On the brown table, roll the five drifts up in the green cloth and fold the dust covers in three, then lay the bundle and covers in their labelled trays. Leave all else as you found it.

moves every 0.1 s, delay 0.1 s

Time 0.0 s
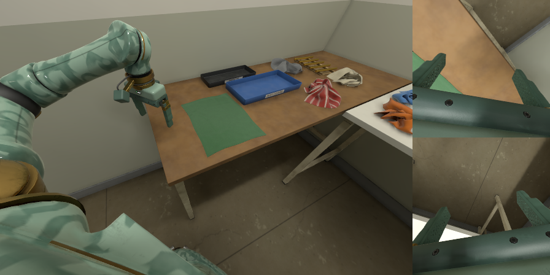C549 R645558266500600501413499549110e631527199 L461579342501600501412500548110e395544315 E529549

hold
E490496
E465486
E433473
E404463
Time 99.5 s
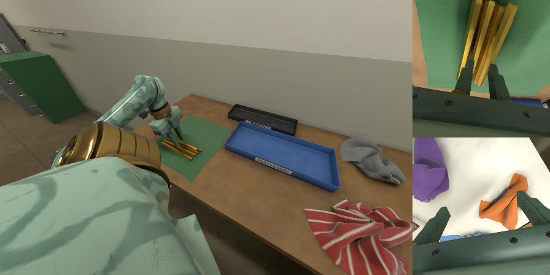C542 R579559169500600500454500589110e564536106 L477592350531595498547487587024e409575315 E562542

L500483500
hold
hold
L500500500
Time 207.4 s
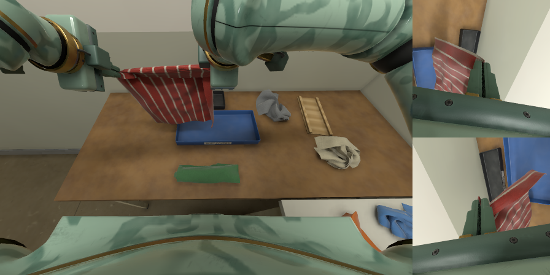C558 R511551335499571570499570429002e582523309 L446551334500571571500429571002e380539281 E500558

B500538500
B500543500
B500548500
B500551500
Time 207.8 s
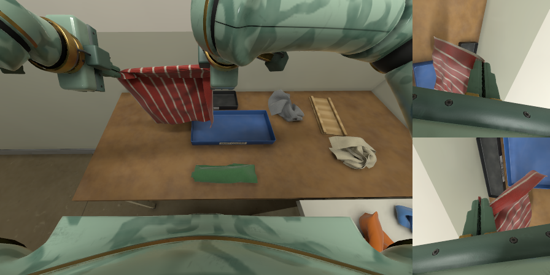C558 R511551335499571570499570429002e583523309 L446552334500571571500429571002e382539281 E500558

B500552500
B500552500
B500550500
B500547500
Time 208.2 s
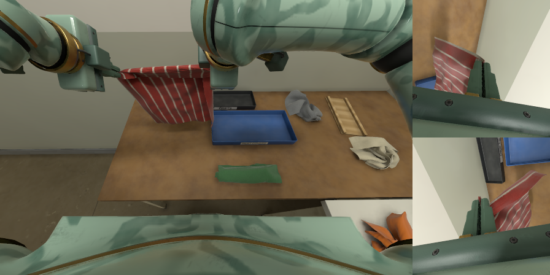C558 R511551335500571570499570429002e584523309 L446552334500571571500429571002e383539281 E500558

B500544500
B500539500
B500532500
B500524500
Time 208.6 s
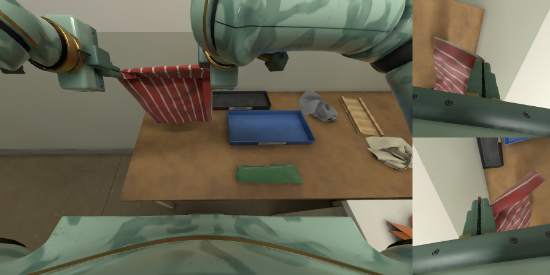C558 R511551335500571570499570429002e583523309 L446552334501571571500429571002e382539281 E500558

B500516500
B500507500
hold
hold
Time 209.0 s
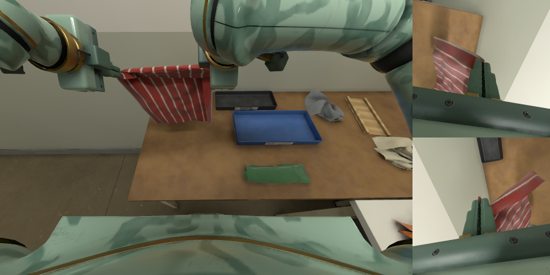C558 R511551335500571570499570429002e581523309 L446552334501571571500429571002e380539281 E500558

R501499499500500500500 L501499499
L499500499500500500500
R501500500 L499500500
hold
